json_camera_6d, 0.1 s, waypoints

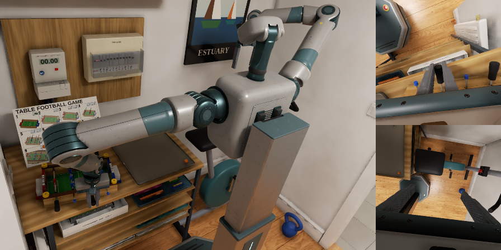R 311 -340 1597, -14 84 53, 81 -21 54, 128. L -417 347 1248, -18 77 62, -90 12 -41, 20. Base. Camera 1903, 14 -83 -53
{"right": {"position": [0.311, -0.340, 1.597], "rotation": [-0.569, -0.505, 0.649, 0.811, -0.215, 0.544], "gripper": 0.128}, "left": {"position": [-0.417, 0.347, 1.248], "rotation": [0.389, 0.630, -0.672, -0.903, 0.119, -0.412], "gripper": 0.020}, "base": [0.000, 0.000, 0.000]}

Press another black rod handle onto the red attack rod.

{"right": {"position": [0.311, -0.340, 1.597], "rotation": [-0.569, -0.506, 0.648, 0.811, -0.214, 0.544], "gripper": 0.128}, "left": {"position": [-0.417, 0.349, 1.247], "rotation": [0.401, 0.622, -0.672, -0.898, 0.122, -0.424], "gripper": 0.000}, "base": [0.000, -0.001, 0.000]}
